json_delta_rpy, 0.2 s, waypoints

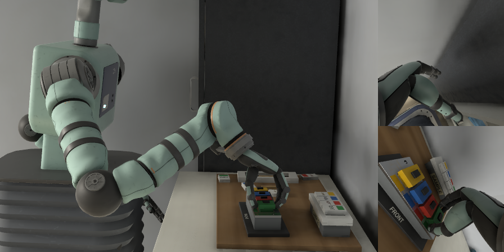R 506 -358 923, 6 -34 -94, 99 10 3, 33, tips 11 15 105, 18 60 106, 4 61 106. L 200 216 673, 63 -58 -51, -28 -79 54, 81, tips 13 10 103, 18 -89 104, 3 -89 105. Base. Camera 417 -1433 1301, -7 98 -20, 100 7 0

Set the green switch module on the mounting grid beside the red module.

{"right": {"position": {"x": 0.1, "y": 0.0, "z": 2.0}, "rotation": {"roll": 0.1, "pitch": 0.1, "yaw": 0.0}, "grip": 0.48, "thumb": {"thumb_x": 0.5, "thumb_y": -4.0, "thumb_z": 0.0}, "index": {"index_x": 0.0, "index_y": 4.4, "index_z": 0.0}, "middle": {"middle_x": 0.0, "middle_y": 4.9, "middle_z": 0.0}}, "left": {"position": {"x": 0.0, "y": -0.1, "z": 0.0}, "rotation": {"roll": 0.0, "pitch": -0.1, "yaw": 0.0}}, "base": {"forward": -0.1, "left": -0.1, "turn_left": 0.0}}
